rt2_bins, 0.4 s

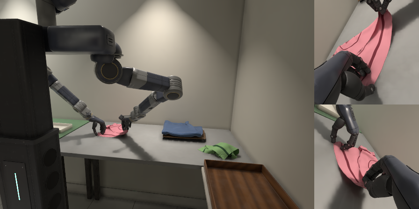R 485 -137 840, 22 22 -95, 67 68 31, 0, tips 15 54 118, 18 58 125, 4 57 124, -13 53 121, -28 55 109. L 498 55 795, 0 -1 -100, -71 71 -1, 27, tips 15 -26 124, 21 -67 125, 4 -69 125, -13 -69 122, -28 -71 109. Base. Camera -603 -515 1259, 97 14 -21, 15 -99 2

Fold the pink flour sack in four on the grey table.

0 128 128 128 128 128 128 255 128 128 128 128 128 128 128 128 128 128 128 128 128 128 128 128 128 129 128 128 128 255 131 105 120 128 141 124 128 135 126 128 130 128 128 129 128 128 128 128
